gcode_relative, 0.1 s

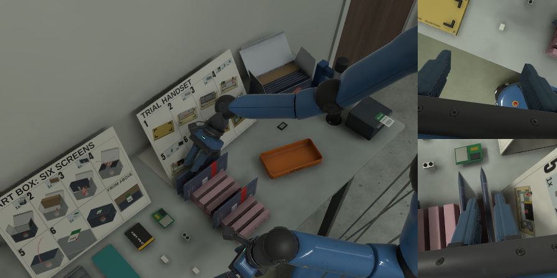R 650 -38 118, 31 59 -75, 89 -46 0, 22. L 419 292 230, 47 0 -88, -26 -96 -14, 94. Base. Camera 311 774 1390, 20 -58 -79, -94 -33 0

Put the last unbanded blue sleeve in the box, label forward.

T1 G91 G1 X0.0 Y0.0 Z0.0 A0.0 B0.0 C0.0 S19.5
